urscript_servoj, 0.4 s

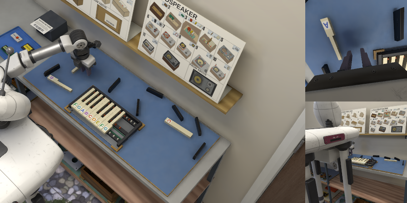R joints -79 99 74 104 79 97 -31, 688 203 58, 10 0 -100, 5 -100 1, 26. Torso joints 447. Base. Camera -78 -715 1480, 48 33 -81, 65 -76 7
servoj([-1.3749, 1.7338, 1.3002, 1.8234, 1.3841, 1.6983, -0.5380])
rq_move(194)
set_torso([0.447])
set_base([0.000, 0.000, 0.0000])

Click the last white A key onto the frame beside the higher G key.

servoj([-1.3754, 1.7226, 1.3359, 1.6450, 1.4370, 1.6925, -0.3578])
set_base([0.000, 0.000, -0.0001])
